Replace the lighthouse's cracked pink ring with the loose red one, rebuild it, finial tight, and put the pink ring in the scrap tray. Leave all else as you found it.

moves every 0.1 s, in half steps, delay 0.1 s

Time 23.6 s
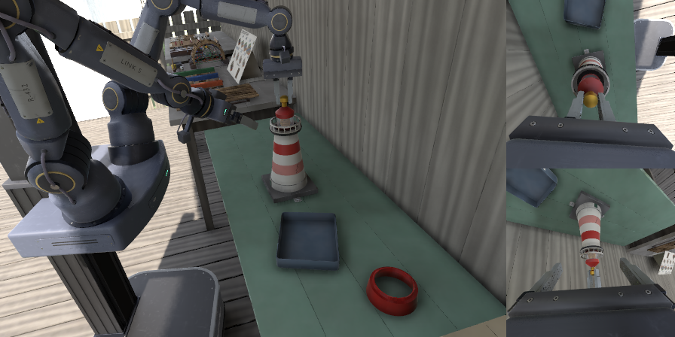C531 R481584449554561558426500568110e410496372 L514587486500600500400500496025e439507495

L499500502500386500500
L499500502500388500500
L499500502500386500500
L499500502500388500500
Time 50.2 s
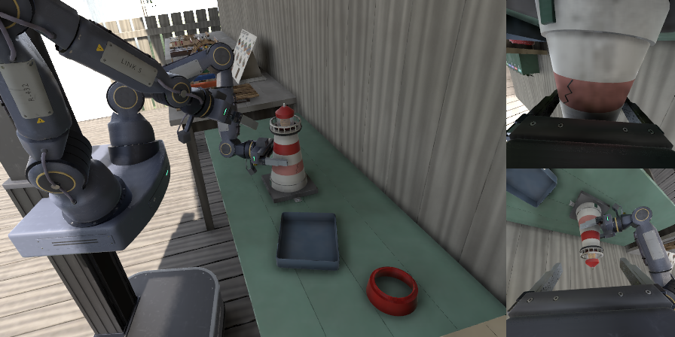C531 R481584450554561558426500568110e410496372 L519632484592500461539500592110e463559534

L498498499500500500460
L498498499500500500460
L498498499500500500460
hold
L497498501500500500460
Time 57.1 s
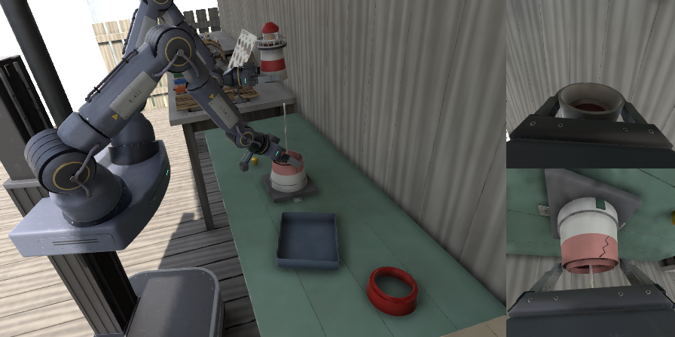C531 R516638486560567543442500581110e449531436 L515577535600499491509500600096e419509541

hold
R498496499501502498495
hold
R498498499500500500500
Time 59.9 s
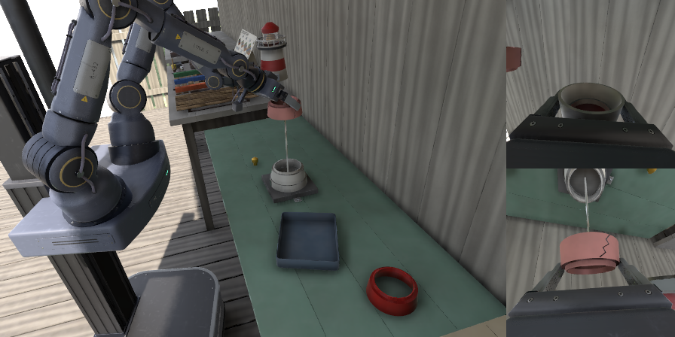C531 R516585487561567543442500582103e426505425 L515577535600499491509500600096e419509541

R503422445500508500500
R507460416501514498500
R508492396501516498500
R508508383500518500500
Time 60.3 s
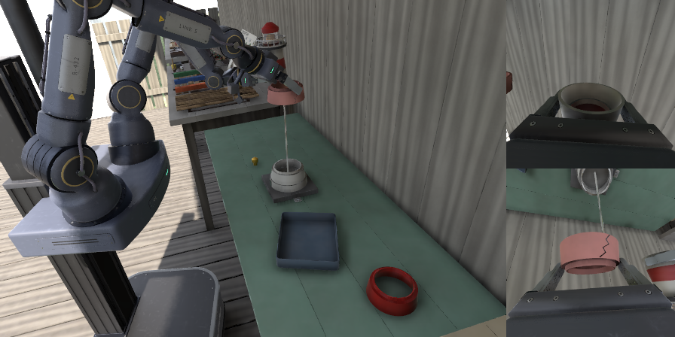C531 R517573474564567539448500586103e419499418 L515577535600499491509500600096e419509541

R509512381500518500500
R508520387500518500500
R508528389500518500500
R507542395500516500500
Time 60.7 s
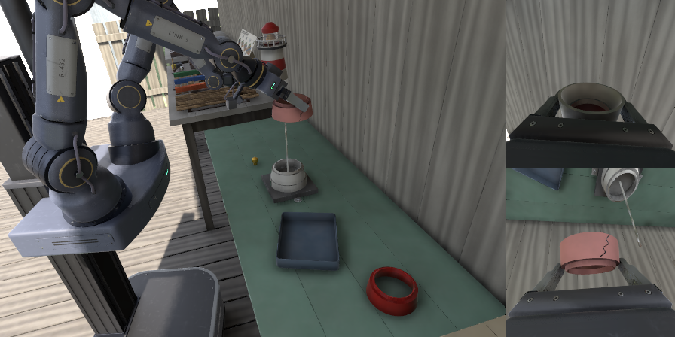C531 R519576450568567530459500591103e417496408 L515577535600499491509500600096e419509541

R507554403500516500500
R505570415500514500500
R504582428500512500500
R503596441500510500500
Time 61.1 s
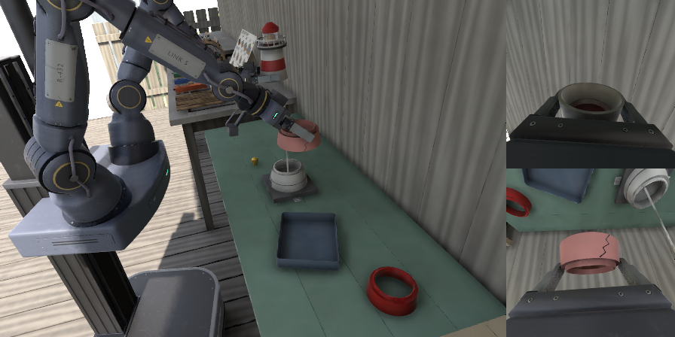C531 R521589431571567523470500595103e422497401 L515577535600499491509500600096e419509541

R502600456500508500500
R501606462500508500500
R499602466500506500500
R499606468500506500500
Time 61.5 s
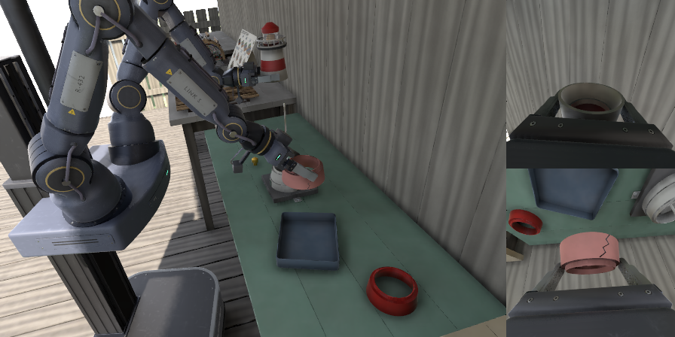C531 R522611422572567518476500597103e436505398 L515577535600499491509500600096e419509541

R499606468500506500500
R500602469500506500500
R501594471500506500500
R500574478
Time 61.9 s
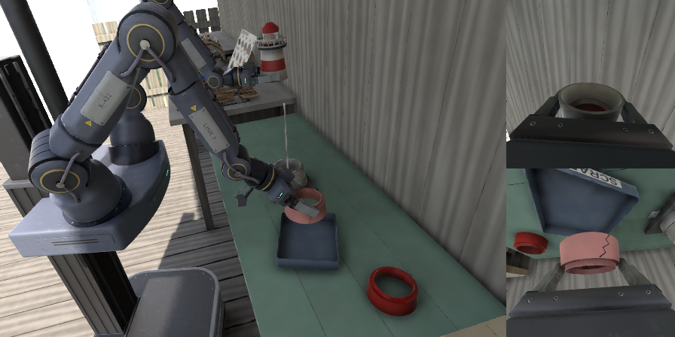C531 R522633416573567515480500598103e451518397 L515577535600499491509500600096e419509541

R499550484500502500500
R498524490
R497506496
hold
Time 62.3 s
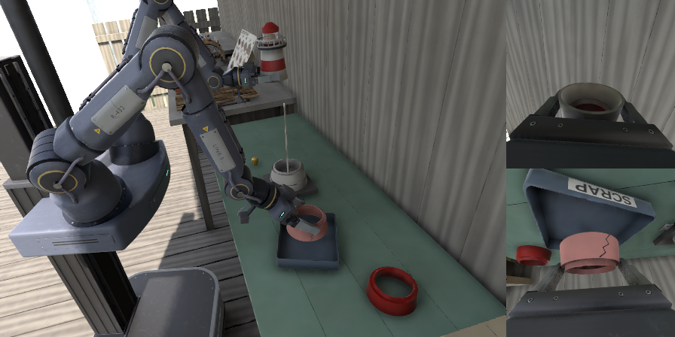C531 R522642413573567514481500598103e458528397 L515577535600499491509500600096e419509541

hold
R499514497
R499532497
R498548499
R498554499501500498500
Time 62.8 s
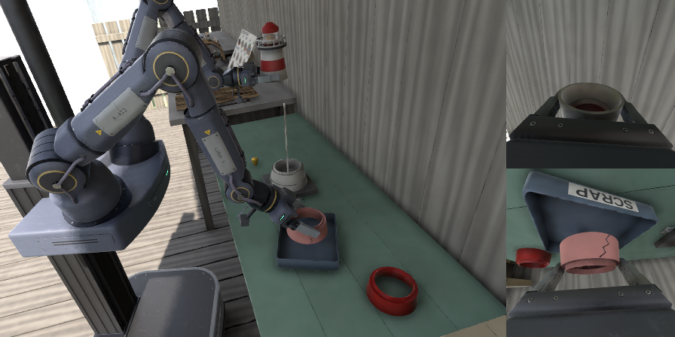C531 R522645413573567514481500598103e460531397 L515577535600499491509500600096e419509541

R496544498
R496530498
R498520499
R498518499500500500510
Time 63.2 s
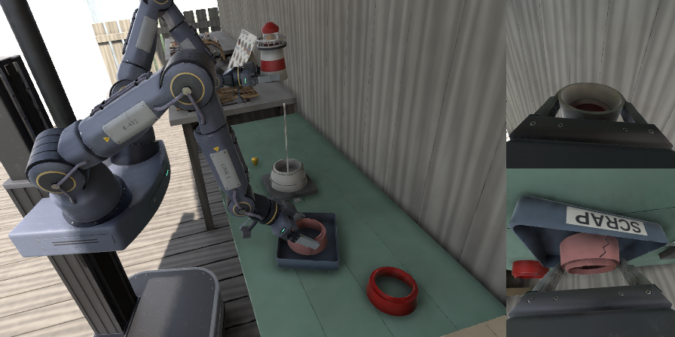C531 R522655413573566514481500598103e465539397 L515577535600499491509500600096e419509541

R498510499
hold
hold
hold
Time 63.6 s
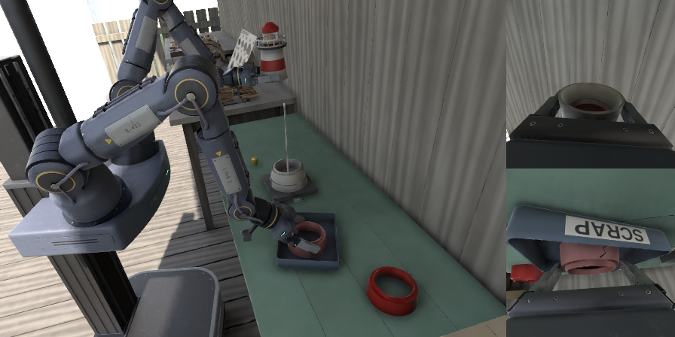C531 R522657413573566514481500598110e466542398 L515577535600499491509500600096e419509541

hold
R495484497
R490466497
R485440494
R484424487500502500500
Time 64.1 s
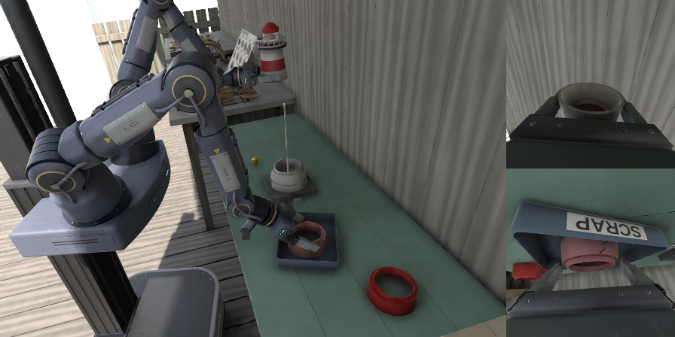C531 R521654413573567514481500598110e464539397 L515577535600499491509500600096e419509541

R507428465500508500500
R532448442500514500500
R554474426500516500500
R564494420500518500500
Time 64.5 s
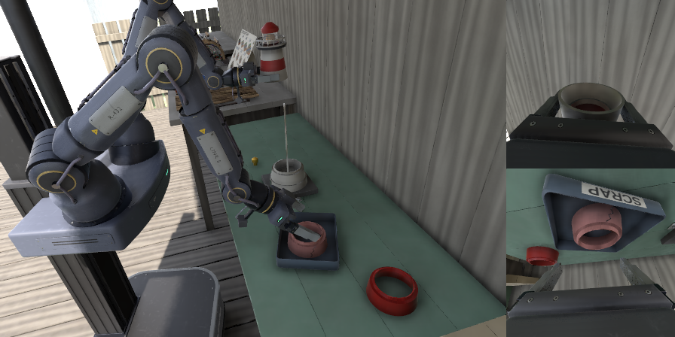C531 R523641406574567510486500599110e458527393 L515577535600499491509500600096e419509541

R569504418500518500500
R568506420500518500500
R569506418500520500500
R567506422500520500500
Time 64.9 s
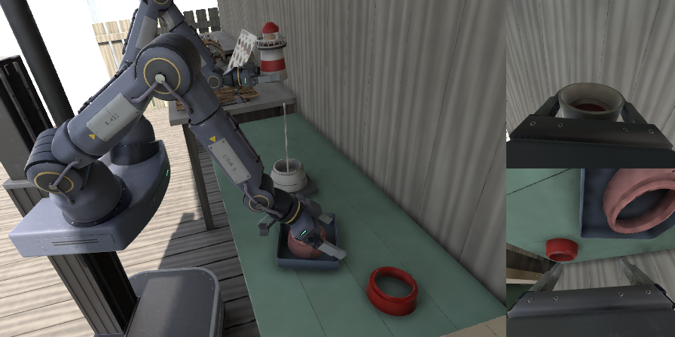C531 R537641390574567501499500600110e460531387 L515577535600499491509500600096e419509541

R565504426501518498500
R557506433501516498500
R541504447500512500500
R527500465500508500500
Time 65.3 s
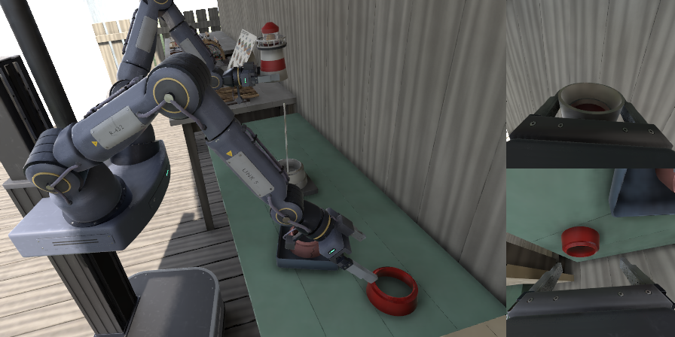C531 R550643374574567491512500599110e463538384 L515577535600499491509500600096e419509541

R514498482
R506498492498502499500
hold
hold
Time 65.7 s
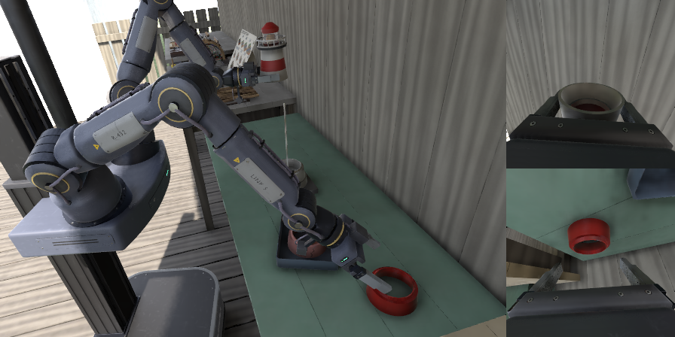C531 R555643369573567488516500599110e464541383 L515577535600499491509500600096e419509541

hold
hold
hold
R505512498
R515526497
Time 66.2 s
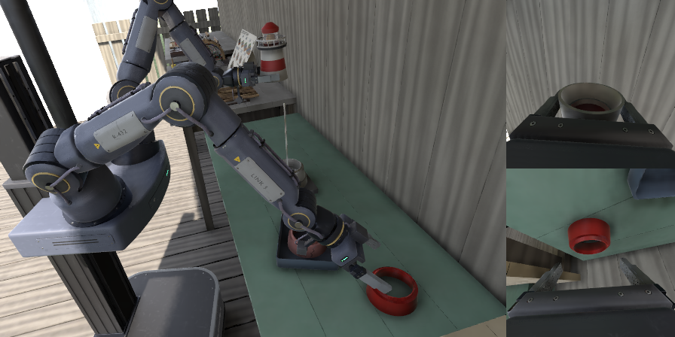C531 R555643369574567488516500599110e464541384 L515577535600499491509500600096e419509541

R525544495
R530548495
R525544495
R520532497
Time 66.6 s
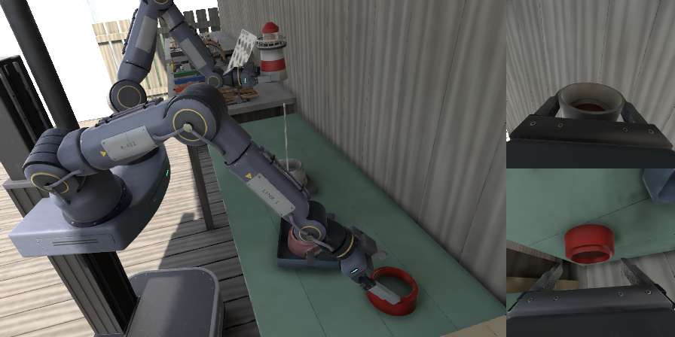C531 R561652368573567488516500599110e468551383 L515577535600499491509500600096e419509541

R515526497
R513522497
R506512496
hold
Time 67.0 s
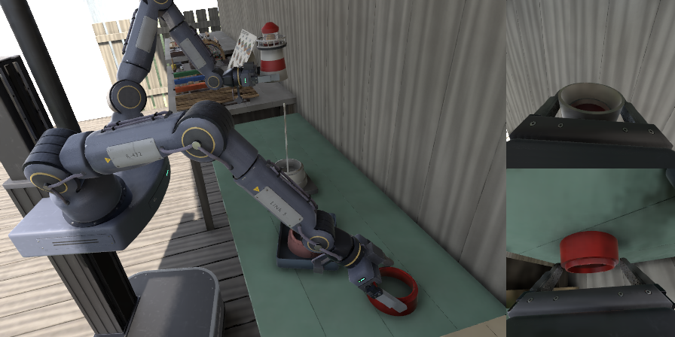C531 R564658368573567488516500599110e470559383 L515577535600499491509500600096e419509541

hold
R498496499503500499495
hold
R498498499500500500500
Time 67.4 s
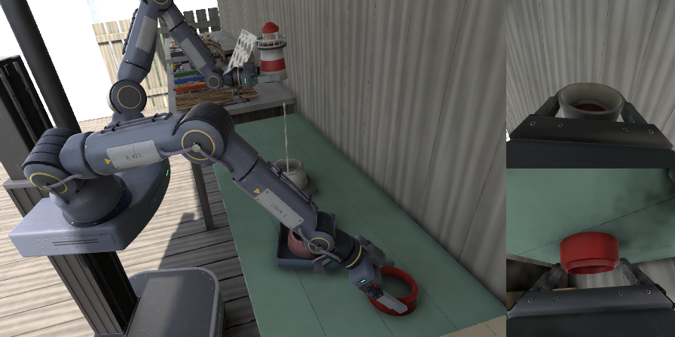C531 R564658368574567488516499599109e470560382 L515577535600499491509500600096e419509541

R497498501500500500495
hold
R498498499500500500495
hold
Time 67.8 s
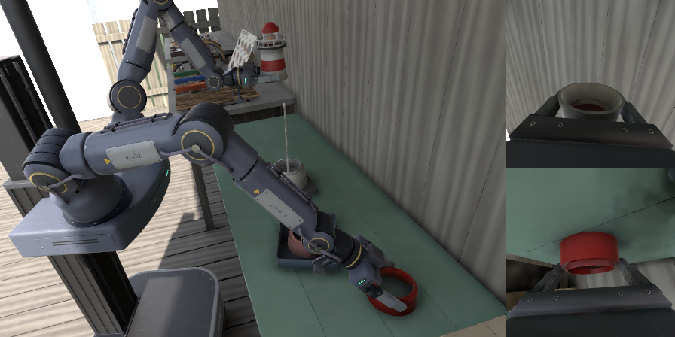C531 R564658368574567488516499599103e470560382 L515577535600499491509500600096e419509541

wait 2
R498480499
R498458499
R497426505
R492408516500498500500
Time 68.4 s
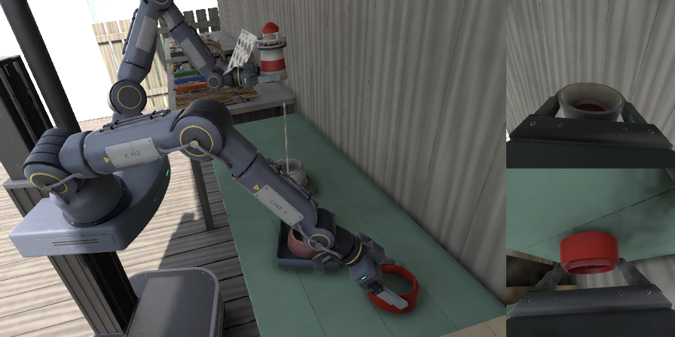C531 R564654368574567488516500599103e469556382 L515577535600499491509500600096e419509541

R486398531500494500500
R480402544500490500500
R474408559500486500500
R469416569500484500500
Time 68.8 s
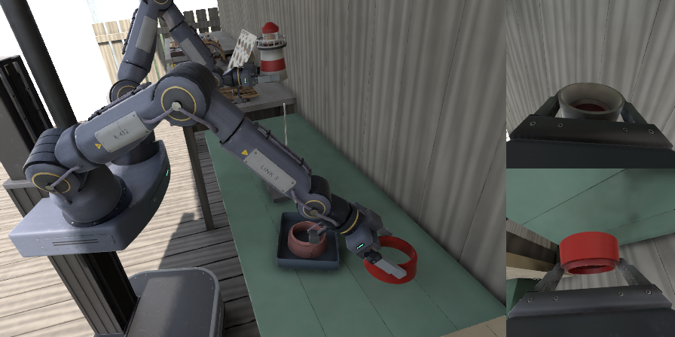C531 R562635374574567491512500599103e464539385 L515577535600499491509500600096e419509541

R466428579500482500500
R465430585500482500500
R462434586500482500500
R462432586500480500500
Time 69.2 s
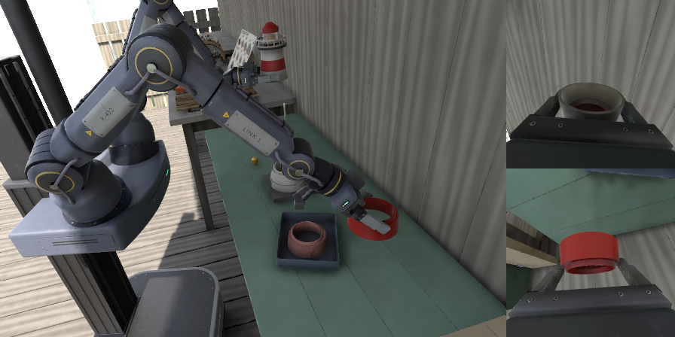C531 R555619390574567500500500600103e456524389 L515577535600499491509500600096e419509541

R462434586500480500500
R463434585500482500500
R461432588500482500500
R463434585500482500500
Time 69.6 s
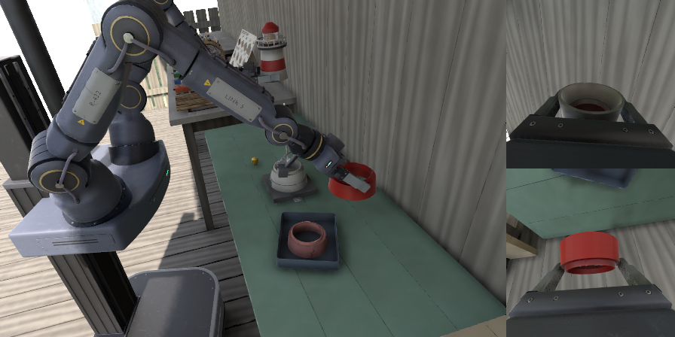C531 R548605409574567511486500599103e446513394 L515577535600499491509500600096e419509541

R461432588500480500500
R461434588500480500500
R461434585500480500500
R461434585501482498500
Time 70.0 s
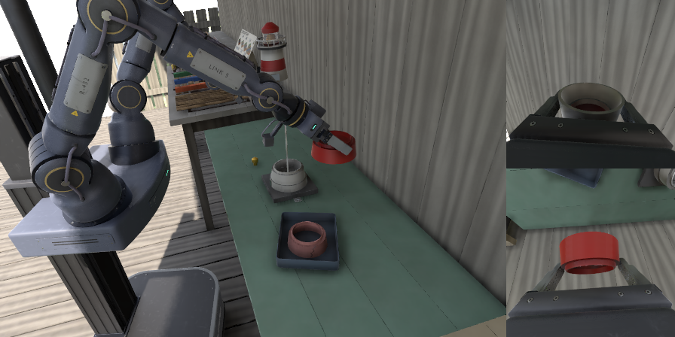C531 R540591427572567520472500596103e437506399 L515577535600499491509500600096e419509541

R461438590501482498500
R461446590500482500500
R458452595502482501500
R454462598502482501500
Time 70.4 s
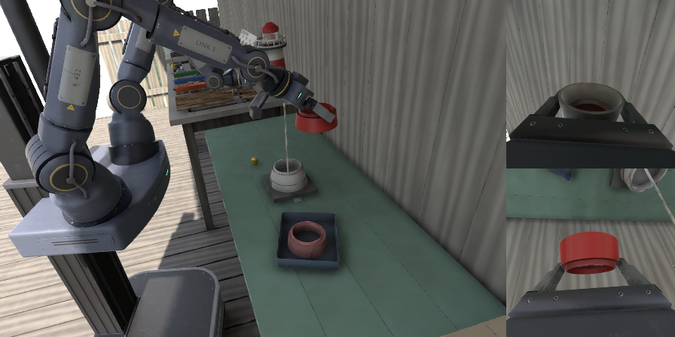C531 R533579446568567530460500592103e429501403 L515577535600499491509500600096e419509541

R453474604500484500500
R454484602500486500500
R453490604501486498500
R454500598501486498500
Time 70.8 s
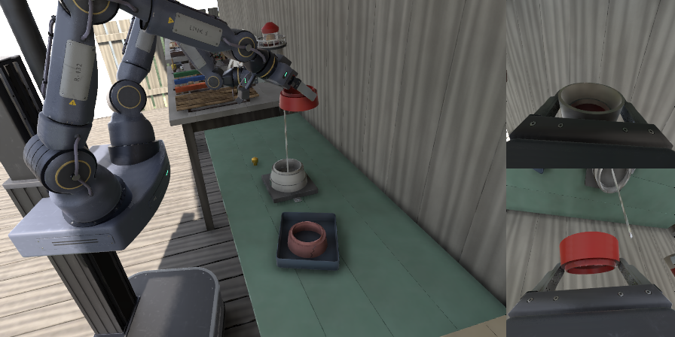C531 R524573468564567537450500586103e425500410 L515577535600499491509500600096e419509541

R462530577500488500500
R474562554500492500500
R486592527
R493606510
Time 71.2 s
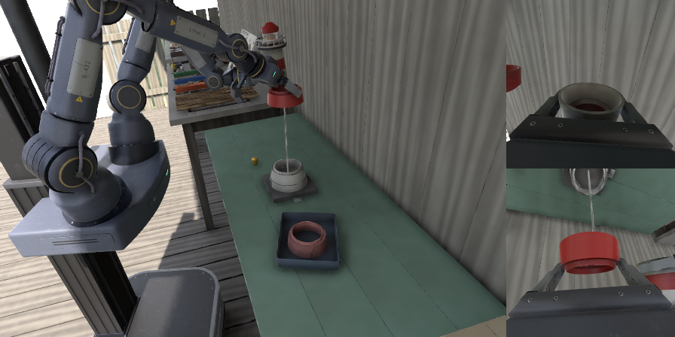C531 R517579485561567542443500582103e425502420 L515577535600499491509500600096e419509541

R496608498
R497612496
R497610496
R497610496
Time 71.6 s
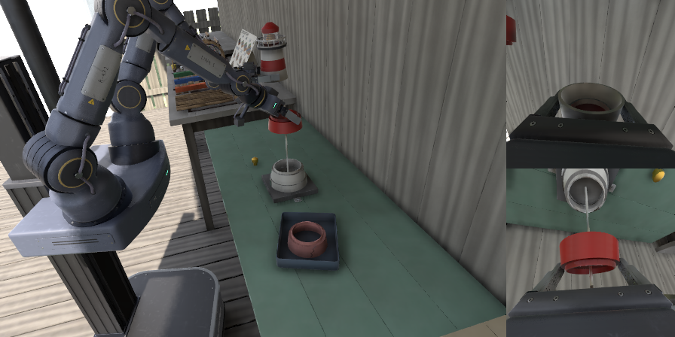C531 R516602487561567543442500582103e433510429 L515577535600499491509500600096e419509541

R497604496
R499596497
R498576499
R496548498
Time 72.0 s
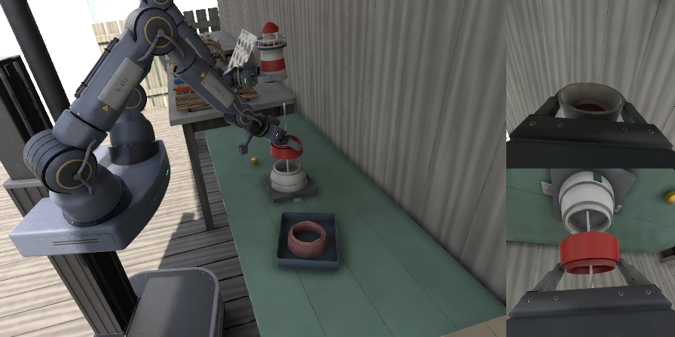C531 R516625487561567543442500582103e441523436 L515577535600499491509500600096e419509541

R496524498
hold
R498500499
hold
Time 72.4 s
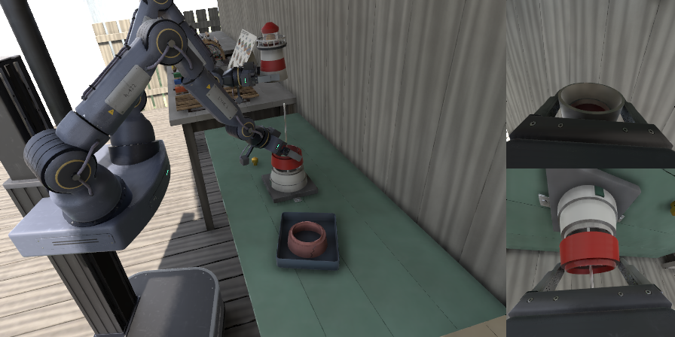C531 R516632487561567543443500582103e444527439 L515577535600499491509500600096e419509541

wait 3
R498508499502500501500
R500516500
R501520498
R499514497
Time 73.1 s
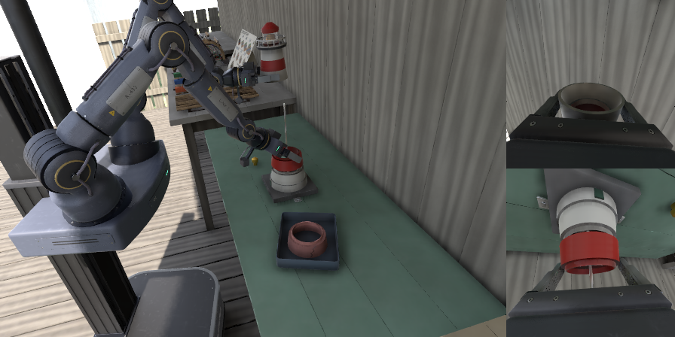C531 R516634487561567543442500582103e445529439 L515577535600499491509500600096e419509541

R497514496
R496512498500500500510
R498506499
hold
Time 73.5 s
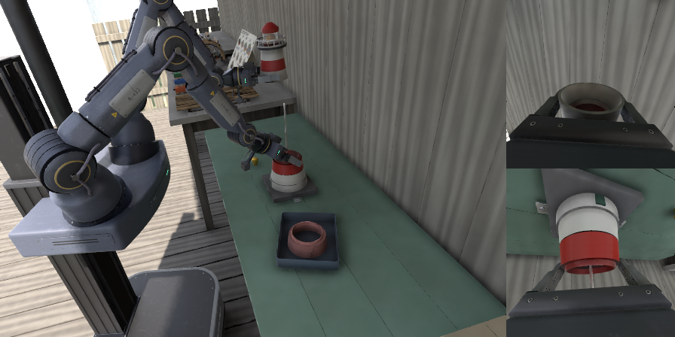C531 R516638487561567543442500582103e446531440 L515577535600499491509500600096e419509541

R499500497
hold
hold
hold
